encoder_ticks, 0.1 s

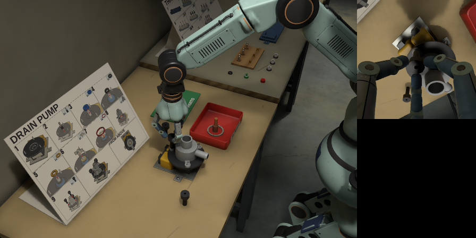R joints -37 37 82 -6 54 -167, 451 344 121, 1 0 -100, -89 -46 0, 27, tips 0 -22 146, 18 11 146, -18 10 146. Torso joints 272. Base. Camera -73 1094 976, 42 -63 -65, -83 -56 1
1630,2468,2985,1976,2666,148,27,0,-22,146,18,11,146,-18,10,146,272,0,0,2048

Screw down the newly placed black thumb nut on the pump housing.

1629,2461,2976,1977,2682,147,26,0,-22,146,18,10,146,-17,10,146,272,0,0,2048
